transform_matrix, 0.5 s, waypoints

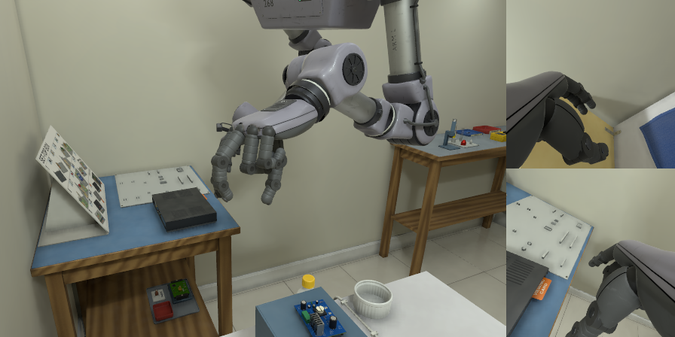R 35 -349 142, 17 -5 -98, -33 -94 -1, 71, tips 15 -12 123, 26 105 125, 5 43 74, -11 40 66, -27 38 60. L 437 314 372, 35 14 -93, -94 10 -33, 55, tips 15 -12 124, 24 -82 125, 5 -82 126, -11 -40 66, -27 -37 60. Base. Camera 702 666 566, -58 -74 -34, -79 62 1
right matrix: 0.927 -0.335 0.169 0.035 -0.330 -0.942 -0.054 -0.349 0.177 -0.005 -0.984 0.142; gripper: 0.071; thumb: 0.015 -0.012 0.123; index: 0.026 0.105 0.125; middle: 0.005 0.043 0.074; ring: -0.011 0.040 0.066; little: -0.027 0.038 0.060
left matrix: -0.049 -0.937 0.347 0.437 -0.985 0.103 0.139 0.314 -0.165 -0.335 -0.928 0.372; gripper: 0.055; thumb: 0.015 -0.012 0.124; index: 0.024 -0.082 0.125; middle: 0.005 -0.082 0.126; ring: -0.011 -0.040 0.066; little: -0.027 -0.037 0.060
base: 0.000 0.000 0.000

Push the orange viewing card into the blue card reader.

done
